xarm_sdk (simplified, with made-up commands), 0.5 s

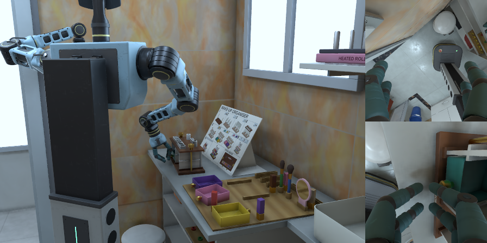R 461 -56 40, 20 -31 -93, 50 -78 37, 7, tips 18 -12 131, 19 12 131, -19 12 131, -19 -12 131. L 353 336 450, 0 0 -100, 0 -100 0, 112, tips 19 66 131, 19 -66 131, -19 -66 131, -19 66 131. Base. Camera -952 -696 568, 91 35 -21, 36 -93 -1
right.set_servo_cartesian([461.1, -56.1, 40.3, 158.2, 0.0, 32.9])
right.set_gripper_position(57)
right.move_thumb(18.4, -12.0, 131.1)
right.move_index(18.6, 11.7, 130.9)
right.move_middle(-18.6, 11.8, 130.8)
right.move_ring(-18.6, -11.9, 130.8)
left.set_servo_cartesian([353.2, 336.2, 450.5, 180.0, 0.1, 0.0])
left.set_gripper_position(850)
left.move_thumb(18.6, 66.1, 131.0)
left.move_index(18.6, -66.1, 131.0)
left.move_middle(-18.6, -66.1, 131.0)
left.move_ring(-18.6, 66.1, 131.0)
base.move(0.0, 0.0, 0.0)

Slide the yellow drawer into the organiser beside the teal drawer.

right.set_servo_cartesian([366.5, -83.6, 42.5, 161.8, -1.3, 5.5])
right.set_gripper_position(59)
right.move_thumb(18.4, -12.2, 130.4)
right.move_index(18.6, 11.8, 130.6)
right.move_ring(-18.6, -11.8, 130.7)
left.set_servo_cartesian([353.1, 336.4, 450.4, 180.0, 0.0, 0.0])
